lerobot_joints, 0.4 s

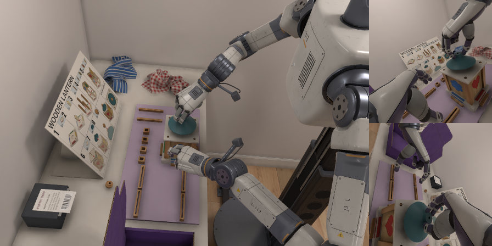R joints 29 34 -57 126 17 -74 14, 447 -52 208, 27 -15 -95, 64 77 6, 21, tips 15 27 124, 24 63 125, 6 63 125, -10 40 62, -20 38 55. L joints 2 48 -40 122 18 -31 42, 429 104 160, 17 -42 -89, -88 35 -33, 82, tips 15 2 124, 24 -95 125, 7 -95 125, -10 -40 66, -21 -39 60. Torso joints 857. Base. Camera 477 733 997, -3 -69 -72, -100 -4 8
{"right_j1.pos": 28.6, "right_j2.pos": 33.5, "right_j3.pos": -57.3, "right_j4.pos": 126.2, "right_j5.pos": 16.8, "right_j6.pos": -73.8, "right_j7.pos": 13.7, "right_grip.pos": 22, "right_thumb_x.pos": 15.1, "right_thumb_y.pos": 26.7, "right_thumb_z.pos": 124.1, "right_index_x.pos": 24.1, "right_index_y.pos": 63.1, "right_index_z.pos": 125.3, "right_middle_x.pos": 6.3, "right_middle_y.pos": 63.4, "right_middle_z.pos": 125.1, "right_ring_x.pos": -9.6, "right_ring_y.pos": 39.7, "right_ring_z.pos": 61.7, "right_little_x.pos": -20.4, "right_little_y.pos": 38.1, "right_little_z.pos": 55.0, "left_j1.pos": 2.3, "left_j2.pos": 48.1, "left_j3.pos": -40.4, "left_j4.pos": 122.0, "left_j5.pos": 18.4, "left_j6.pos": -30.8, "left_j7.pos": 41.8, "left_grip.pos": 85, "left_thumb_x.pos": 14.7, "left_thumb_y.pos": 1.7, "left_thumb_z.pos": 124.1, "left_index_x.pos": 23.9, "left_index_y.pos": -95.0, "left_index_z.pos": 125.0, "left_middle_x.pos": 6.7, "left_middle_y.pos": -95.2, "left_middle_z.pos": 125.1, "left_ring_x.pos": -9.8, "left_ring_y.pos": -40.0, "left_ring_z.pos": 65.8, "left_little_x.pos": -21.3, "left_little_y.pos": -38.7, "left_little_z.pos": 59.5, "t1.pos": 856.6, "forward.pos": 0.0, "left.pos": 0.0, "turn_left.pos": 0.0}

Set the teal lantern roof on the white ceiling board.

{"right_j1.pos": 27.7, "right_j2.pos": 33.6, "right_j3.pos": -57.8, "right_j4.pos": 125.2, "right_j5.pos": 15.8, "right_j6.pos": -72.1, "right_j7.pos": 13.6, "right_grip.pos": 7, "right_thumb_x.pos": 16.1, "right_thumb_y.pos": 37.9, "right_thumb_z.pos": 121.2, "right_index_x.pos": 22.9, "right_index_y.pos": 56.2, "right_index_z.pos": 123.3, "right_middle_x.pos": 6.2, "right_middle_y.pos": 58.5, "right_middle_z.pos": 123.3, "right_ring_x.pos": -9.8, "right_ring_y.pos": 40.0, "right_ring_z.pos": 61.7, "right_little_x.pos": -19.9, "right_little_y.pos": 38.0, "right_little_z.pos": 55.4, "left_j1.pos": 2.3, "left_j2.pos": 48.1, "left_j3.pos": -40.4, "left_j4.pos": 122.0, "left_j5.pos": 18.4, "left_j6.pos": -30.8, "left_j7.pos": 41.8, "left_grip.pos": 85, "left_thumb_x.pos": 14.7, "left_thumb_y.pos": 1.6, "left_thumb_z.pos": 124.2, "left_index_x.pos": 23.9, "left_index_y.pos": -95.2, "left_index_z.pos": 124.9, "left_middle_x.pos": 6.6, "left_middle_y.pos": -95.3, "left_middle_z.pos": 125.1, "left_ring_x.pos": -9.8, "left_ring_y.pos": -40.0, "left_ring_z.pos": 65.4, "left_little_x.pos": -21.0, "left_little_y.pos": -38.9, "left_little_z.pos": 59.3, "t1.pos": 856.6, "forward.pos": 0.0, "left.pos": -0.1, "turn_left.pos": 0.0}
